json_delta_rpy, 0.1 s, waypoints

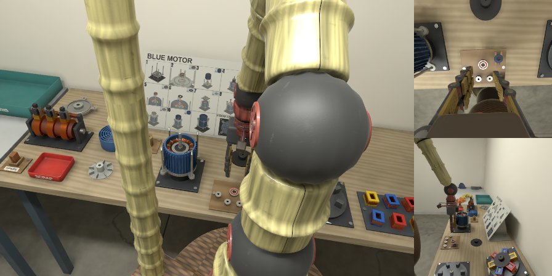R 386 201 924, 0 0 -100, 38 -93 -1, 43. Base. Camera -227 -27 1614, 65 37 -66, 52 -85 4

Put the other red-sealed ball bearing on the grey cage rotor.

{"arm": {"position": {"x": -0.6, "y": -0.3, "z": -46.4}, "rotation": {"roll": -0.1, "pitch": -0.4, "yaw": 0.2}}, "base": {"forward": 0.5, "left": -0.7, "turn_left": 0.0}}
